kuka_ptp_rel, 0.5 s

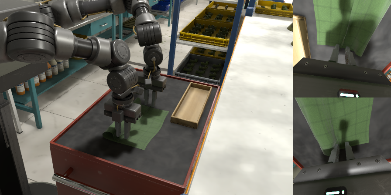R joints 107 -14 -122 69 -61 28 84, 553 54 27, 1 0 -100, 100 4 1, 20. L joints 110 33 -122 98 -67 13 65, 549 285 27, 1 0 -100, -100 -4 -1, 20. Torso joints 771. Base. Camera 905 -576 596, -34 79 -51, 90 42 5

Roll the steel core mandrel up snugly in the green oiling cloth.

R: PTP_REL {A1 6.59, A2 9.38, A3 6.44, A4 15.26, A5 -3.59, A6 -1.82, A7 3.90}
L: PTP_REL {A1 3.50, A2 0.10, A3 4.37, A4 12.13, A5 -1.20, A6 -7.33, A7 11.85}
L: GRIP(49.6)
